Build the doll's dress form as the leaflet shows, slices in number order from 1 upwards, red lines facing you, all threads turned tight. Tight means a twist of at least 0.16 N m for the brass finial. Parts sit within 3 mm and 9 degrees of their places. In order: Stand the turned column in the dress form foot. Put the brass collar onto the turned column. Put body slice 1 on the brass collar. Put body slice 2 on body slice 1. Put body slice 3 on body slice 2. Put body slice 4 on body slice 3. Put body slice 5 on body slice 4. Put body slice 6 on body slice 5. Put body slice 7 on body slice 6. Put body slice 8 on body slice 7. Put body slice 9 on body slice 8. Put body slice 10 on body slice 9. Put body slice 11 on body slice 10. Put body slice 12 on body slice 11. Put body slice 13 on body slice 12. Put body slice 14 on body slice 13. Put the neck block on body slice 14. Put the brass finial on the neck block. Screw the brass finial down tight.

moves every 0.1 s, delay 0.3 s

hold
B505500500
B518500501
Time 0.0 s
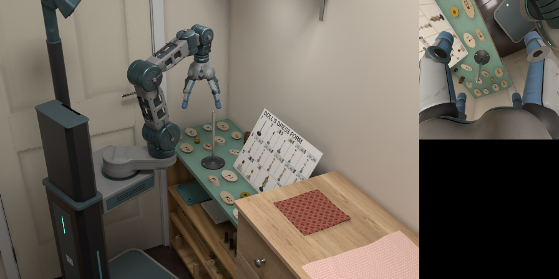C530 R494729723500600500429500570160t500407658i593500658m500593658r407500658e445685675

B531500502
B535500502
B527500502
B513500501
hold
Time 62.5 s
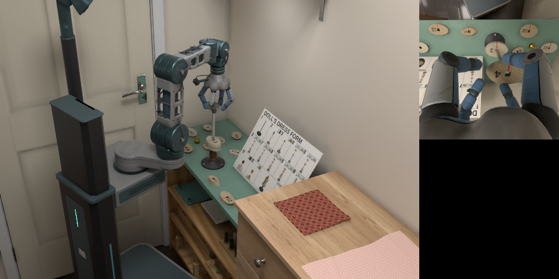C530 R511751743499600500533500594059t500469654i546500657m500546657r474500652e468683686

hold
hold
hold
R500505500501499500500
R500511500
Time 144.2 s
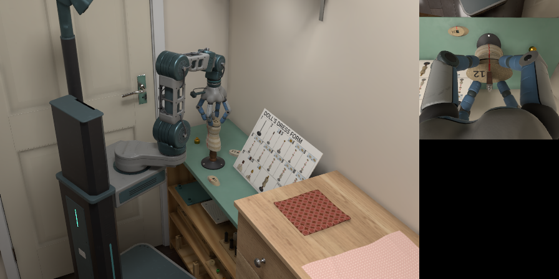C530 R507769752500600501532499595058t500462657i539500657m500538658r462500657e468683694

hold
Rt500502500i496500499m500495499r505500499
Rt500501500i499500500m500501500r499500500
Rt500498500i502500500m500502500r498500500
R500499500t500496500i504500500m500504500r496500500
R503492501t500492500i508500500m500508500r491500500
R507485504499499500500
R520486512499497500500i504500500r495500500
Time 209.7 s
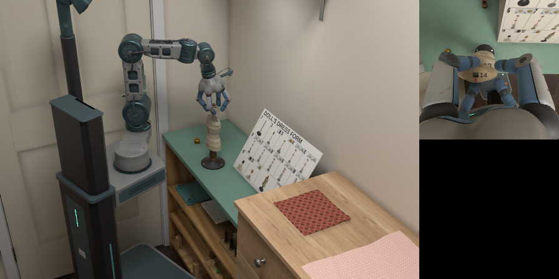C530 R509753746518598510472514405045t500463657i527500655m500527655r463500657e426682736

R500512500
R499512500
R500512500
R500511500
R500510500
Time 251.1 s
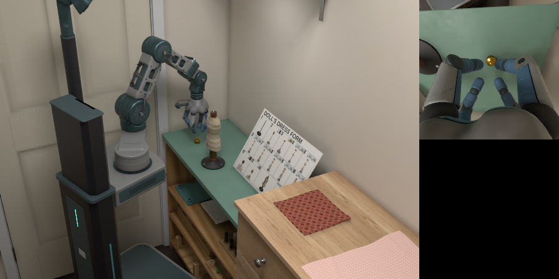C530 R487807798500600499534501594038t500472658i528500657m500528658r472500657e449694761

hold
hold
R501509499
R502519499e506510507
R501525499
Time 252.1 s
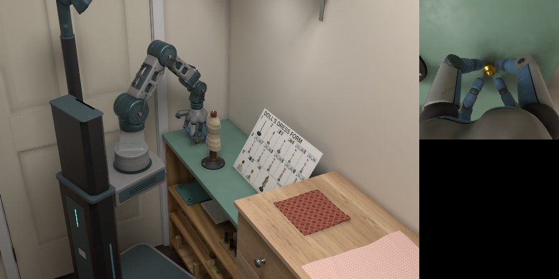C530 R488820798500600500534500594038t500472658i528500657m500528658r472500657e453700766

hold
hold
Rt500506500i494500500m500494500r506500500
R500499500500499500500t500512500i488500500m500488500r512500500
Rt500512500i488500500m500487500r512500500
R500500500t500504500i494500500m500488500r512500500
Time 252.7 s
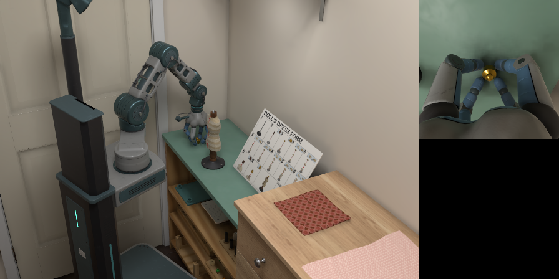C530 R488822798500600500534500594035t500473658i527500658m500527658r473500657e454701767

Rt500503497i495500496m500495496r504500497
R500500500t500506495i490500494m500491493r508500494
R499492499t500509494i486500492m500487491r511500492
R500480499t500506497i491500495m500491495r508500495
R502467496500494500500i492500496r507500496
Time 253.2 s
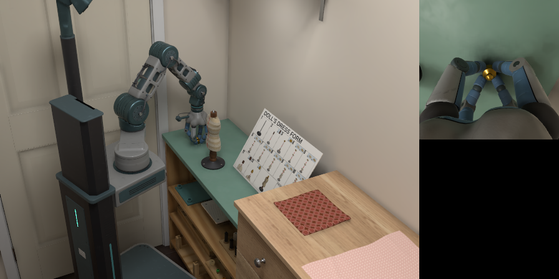C530 R488821798500600500533500594024t500479658i522500658m500522658r479500658e454700767

R504458493500485500500i491500496r508500496
R505450488500475500500t500506498i490500496m500489495r509500496
R506444484500467500500t500507497i488500495m500488494r510500495
R508442481499460501500t500508497r511500495
R509443479499455501500
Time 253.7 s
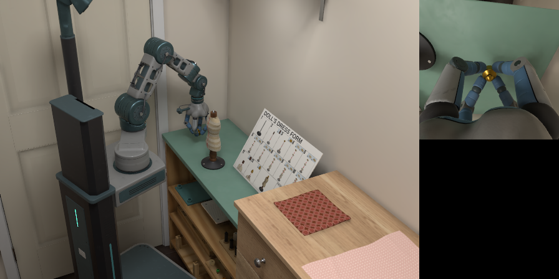C530 R489804795500600501514499599023t500479657i522500657m500521657r479500657e448692758

R510445477499453500500
R510446476500452500500e485492477
R511448473499452501500
R512449471499452501500
R515452466499453500500
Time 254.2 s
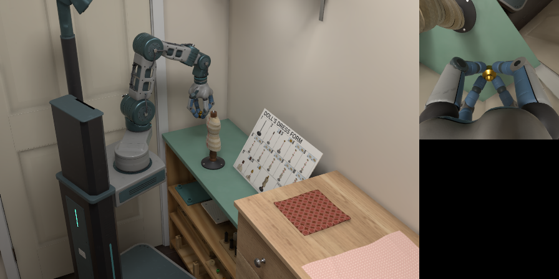C530 R493775784501600501440500580023t500479657i521500657m500521657r479500657e439684744

R516456461500456500500
R518466455500461500500
R520477452499467501500
R518492458499478501500
R513502470499489500500
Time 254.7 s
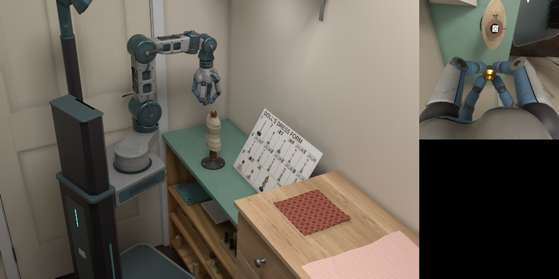C530 R501751765501600501401501513023t500479657i521500657m500521657r479500657e436682733

R507504484500496500500
hold
R500500499499500500500
hold
hold
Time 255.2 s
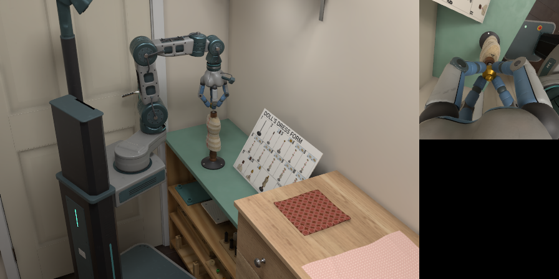C530 R507750752500600501400500492023t500479657i521500657m500521657r479500657e438683730

hold
R501505500
R501509500e500499504
R500511500
R500510500
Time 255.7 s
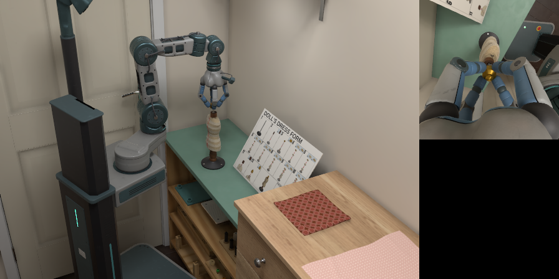C530 R506751752500600500400500492023t500479657i521500657m500521657r479500657e438683730

R500507500
hold
Ri487500494m501488495r510500496
hold
hold
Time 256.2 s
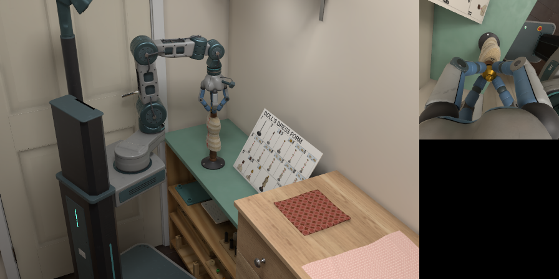C530 R507755752500600500400500492023t500479657i521500657m500521657r480500657e438682731

R500501501500508500500
R500501501500517500500
R500501500500528500500
R500501500500537500500
R501501500500546500500
R501501500500551500500
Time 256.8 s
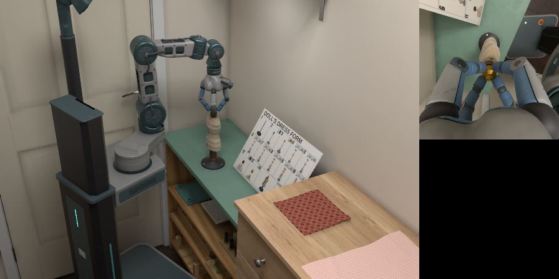C530 R507755752500600500401500514023t500479657i521500657m500521657r479500657e438682731

R500501500500554500500
R500501500500555500500
R500501500500555500500
R500501500500554500500
R500501500500554500500
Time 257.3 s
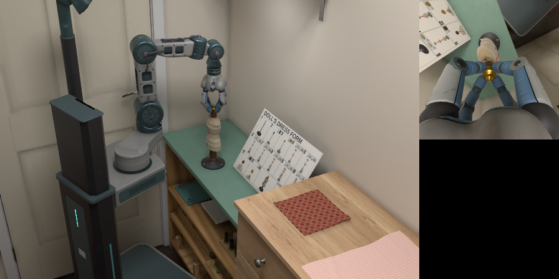C530 R507755752500600500449500586023t500480657i521500657m500521657r479500657e437682733

R500501500500555500500
R500501500500555500500
R500501500500555500500
R500501500500554500500m501488495
R500501500500554500500m501488495
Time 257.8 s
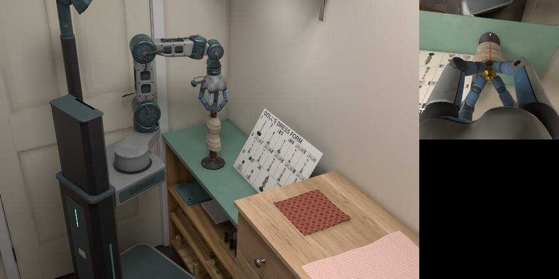C530 R507755752500600500542500591023t500479657i521500657m500521657r479500657e437682735

R500501500501555500500m501488495
R500502500501555500500m501488495
R500502500500555500500m501488495
R499501500500555501500m501488495
R499501500500554500500m501488495
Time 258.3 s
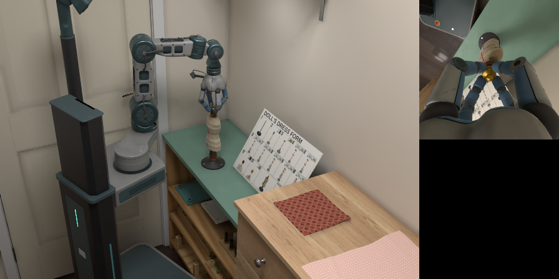C530 R506755752500600500599500517023t500479657i521500657m500521657r479500657e436682736

R499502500500554500500m501488494
R499501501500555500500m501488495
R500501501500555500500m501488495
R500502501500554500500m501488495
R499502501500554500500m501488494
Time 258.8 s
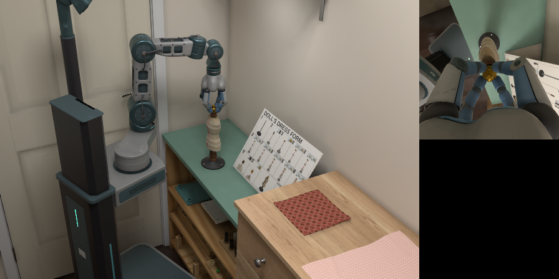C530 R506755752500600500570500428023t500480657i521500657m500521657r479500657e436682736

R500501501500555500500m501488495
R500501501500555500500m501488495
R500502501500554500500m501488495
R500502501500553500500m501487494
R500501501500548500500m501487494
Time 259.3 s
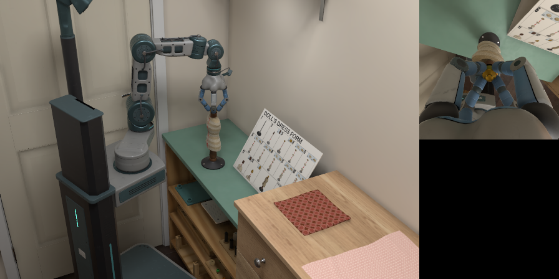C530 R506755752500600500480500402023t500480657i521500657m500522657r479500657e436683737

R500501501500542500500m501488495
R500502501500532500500m501488495
R500502501500523500500m502487494
R500501501500513500500m502487494
Rm502488495
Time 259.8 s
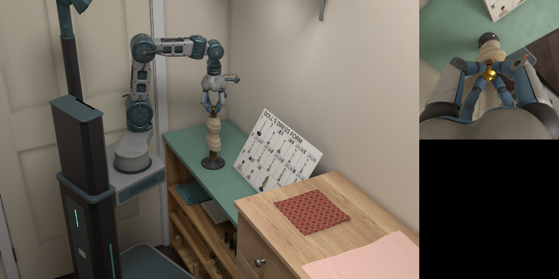C530 R507755752500600500416500445023t500480657i521500657m500521657r479500657e436683737

Rm502488495
Rm502488494
Rm502487494
R500502501t500504498i493500497m501494497r505500498
Rt500501500i499500500m500500501r499500500
R500502501500496500500t500498500i502500500m500502500r498500500
R500502501500489500500t500496500i504500500m500504500r496500500
R499501501500479500500t500494500i505500499m500505499r495500500
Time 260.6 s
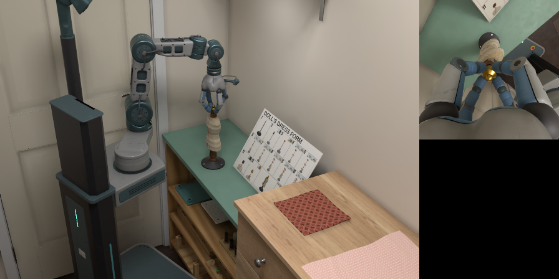C530 R507755752500600500411500455024t500479657i522500657m500522658r479500657e436683737

R499499500500468500500i505500499
R500499499500459500500i502500500m500502500e499501502
R500500499500453500500
R499501500500449500500
R500501500500447500500
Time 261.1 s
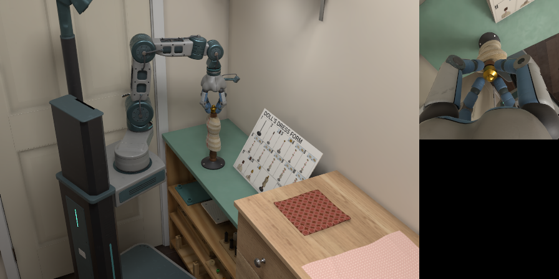C530 R507755752500600500439500421036t500473657i528500657m500528657r473500657e436683737

R501500499500447500500
R501500499500447500500
R501500500500447500500
R500500500500446501500
R500500500500446501500
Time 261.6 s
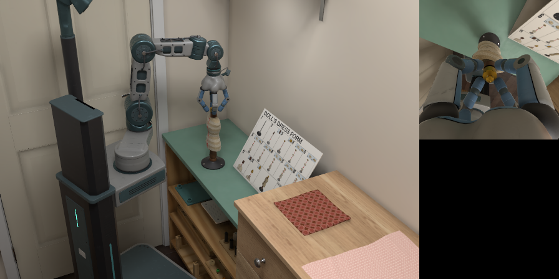C530 R506756752500600500528500404036t500473658i528500657m500528657r473500657e436683737

R500500500500447500500
R501500500501447500500
R500500500500447500500
R500500499500447500500
R500500500500447500500e500501502
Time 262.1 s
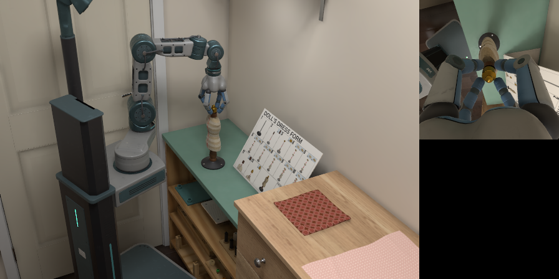C530 R506756752500600500595500468036t500473658i528500657m500528657r473500657e437682736

R500500500500447500500
R500500500500447500500
R500500500500447500500
R501500500500447500500
R500500500500447500500
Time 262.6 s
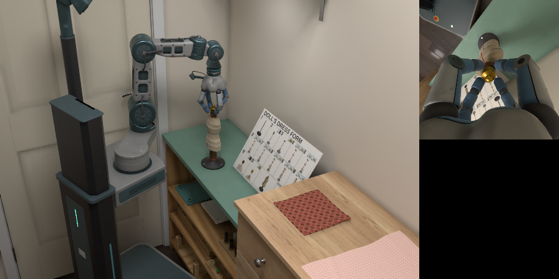C530 R506756752500600500581500559036t500473658i528500657m500528657r473500657e436682736

R500500500500447500500
R500500500500447500500
R500500500500447500500
R500500500500450500500
R500500500500456500500
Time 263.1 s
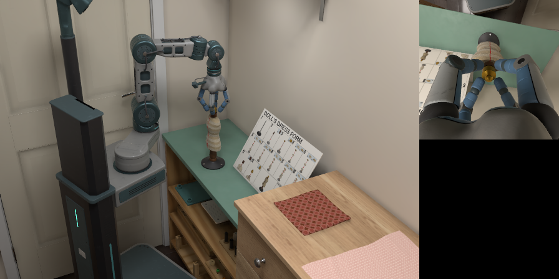C530 R507756752500600501498499600036t500473658i528500657m500528657r473500657e437682734

R500500500500464500500
R500500500500474500500e499500501
R500500499500484500500
hold
hold
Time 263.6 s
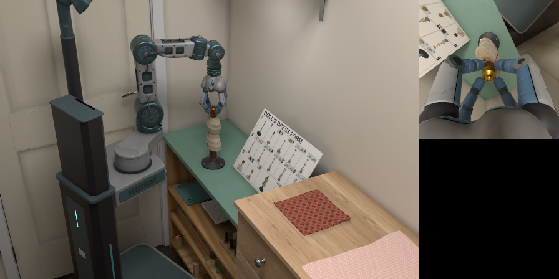C530 R507756752500600500432499573036t500473658i528500657m500528657r473500657e438682733

hold
hold
Rt500506500i494500500m500494500r505500500
R500500500500503500500t500512500i488500500m500488500r511500500
R500500500500521500500t500512500i488500500m500488500r511500500
R500500500500541500500t500502500i494500500m500491500r509500500
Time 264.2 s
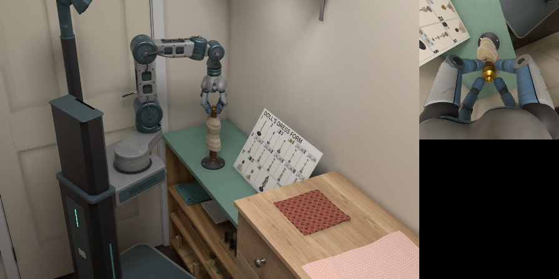C530 R507756752499600500428500569034t500474658i527500657m500527658r474500657e438682733

R500501501500552500500t500506496i492500495m500492495r507500496
R500501501500554500500t500511493i484500490m500484490r515500491
R500501500499554500500t500516491i478500487m500479487r520500487
R500500500499554500500t500515492i479500488
R500500500500554500500m500480489
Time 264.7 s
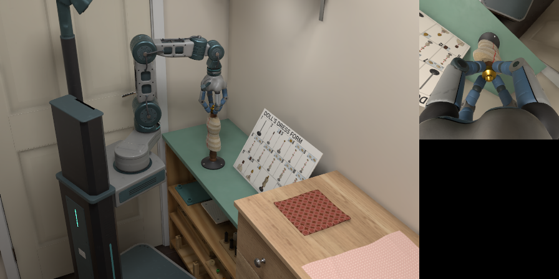C530 R507756752500600500487500599023t500479658i521500658m500521658r479500658e437682734

R500499500500553500500t500514493i480500489
R500499501500553500500
R500499501500554500500
R500499500500554500500
R500499500500553500500
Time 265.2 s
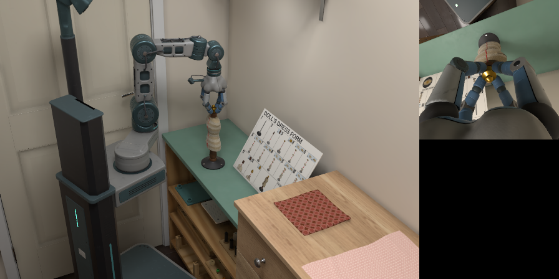C530 R507756752500600500574500567022t500479657i521500657m500520657r479500657e437682735

R500499501500553500500
R500499501500554500500
R500499501500554500500
R500499500500553500500
R500499500500553500500
